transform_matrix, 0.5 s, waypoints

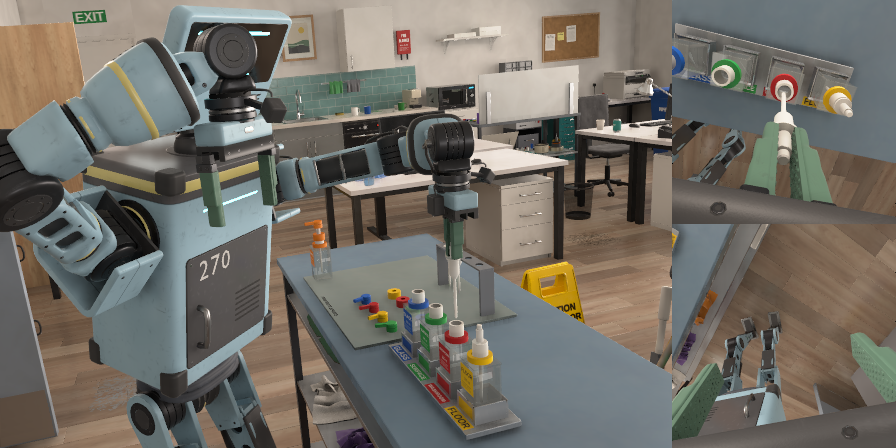R 361 -269 1335, 0 0 -100, 0 -100 0, 110. L 523 133 1156, -1 0 -100, 71 -71 -1, 11. Base. Camera 886 -922 1515, -49 84 -25, 87 48 -9
right matrix: 1.000 -0.002 0.003 0.361 -0.002 -1.000 0.000 -0.269 0.003 0.000 -1.000 1.335; gripper: 0.110
left matrix: 0.707 0.707 -0.005 0.523 0.707 -0.707 0.004 0.133 -0.001 -0.007 -1.000 1.156; gripper: 0.011
base: 0.000 0.000 0.000

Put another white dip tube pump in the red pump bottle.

right matrix: 1.000 -0.002 0.002 0.361 -0.002 -1.000 0.000 -0.269 0.002 0.000 -1.000 1.335
left matrix: 0.707 0.707 -0.005 0.524 0.707 -0.707 0.002 0.134 -0.002 -0.005 -1.000 1.081; gripper: 0.000
